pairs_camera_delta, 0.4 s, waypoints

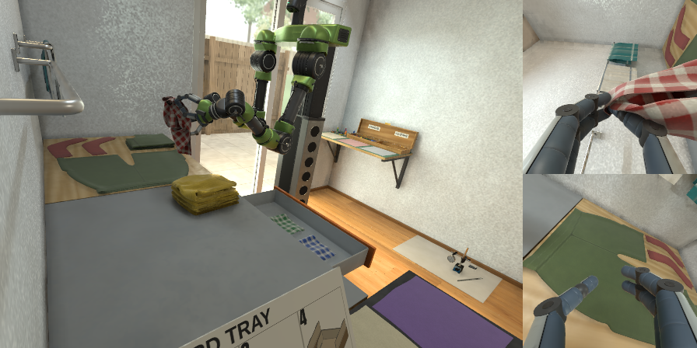R -407 -230 1452, -79 58 -19, -61 -72 33, 32, tips 0 -25 146, 12 24 147, -12 24 147. L -319 -281 1062, -91 -37 16, -28 87 40, 0, tips 0 7 146, 12 -7 147, -12 -5 147. Base. Camera 1382, 12 -93 -36

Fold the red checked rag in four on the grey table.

R: position x=-7 y=+3 z=+0 rotation rx=+0.1 ry=+0.1 rz=-0.3 grip=-1 thumb thumb_x=+0 thumb_y=+0 thumb_z=+0 index index_x=+0 index_y=+0 index_z=+0 middle middle_x=+0 middle_y=+0 middle_z=+0 | L: position x=-8 y=+3 z=+0 rotation rx=+0.1 ry=+0.2 rz=-0.3 thumb thumb_x=+0 thumb_y=-33 thumb_z=-22 index index_x=+0 index_y=+27 index_z=-15 middle middle_x=+0 middle_y=+25 middle_z=-14 | base forward=-10 left=+24 turn_left=+0.5
